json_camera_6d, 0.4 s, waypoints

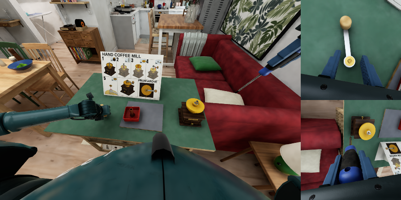R 395 -117 309, -23 55 81, -96 0 -27, 32. L -280 82 613, -12 22 97, 97 -18 16, 41. Base. Head 5 48. Camera 1394, 0 -67 -74
{"right": {"position": [0.395, -0.117, 0.309], "rotation": [0.149, 0.836, -0.528, -0.963, 0.001, -0.270], "gripper": 0.032}, "left": {"position": [-0.280, 0.082, 0.613], "rotation": [-0.208, -0.959, 0.192, 0.971, -0.180, 0.156], "gripper": 0.041}, "base": [0.000, 0.000, 0.000], "head": [0.086, 0.839]}

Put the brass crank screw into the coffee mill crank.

{"right": {"position": [0.395, -0.117, 0.308], "rotation": [0.149, 0.836, -0.528, -0.963, 0.001, -0.270], "gripper": 0.000}, "left": {"position": [-0.280, 0.098, 0.623], "rotation": [-0.210, -0.959, 0.192, 0.971, -0.182, 0.156], "gripper": 0.041}, "base": [0.000, 0.000, 0.000], "head": [0.086, 0.838]}
